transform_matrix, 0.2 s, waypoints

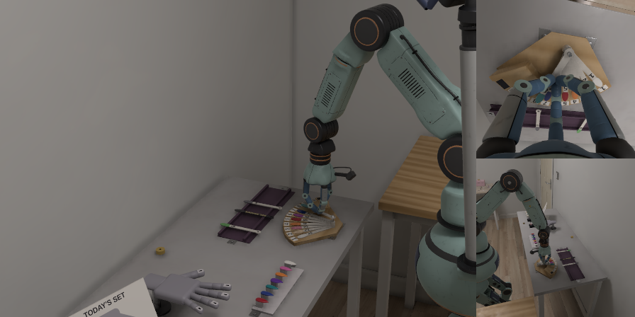R 394 -104 837, 0 1 -100, 32 95 1, 1, tips 0 -10 147, 6 5 146, -6 5 146. Base. Camera -230 1511 1753, 44 -80 -40, -88 -47 -3
matrix: -0.946 0.325 -0.003 0.394 0.325 0.946 0.015 -0.104 0.008 0.013 -1.000 0.837; gripper: 0.001; thumb: 0.000 -0.010 0.147; index: 0.006 0.005 0.146; middle: -0.006 0.005 0.146
base: 0.000 0.000 0.000

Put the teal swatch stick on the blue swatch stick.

matrix: -0.946 0.325 -0.003 0.394 0.325 0.946 0.015 -0.105 0.007 0.013 -1.000 0.834; gripper: 0.000; thumb: 0.000 -0.002 0.143; index: -0.001 0.000 0.142; middle: 0.001 -0.001 0.142
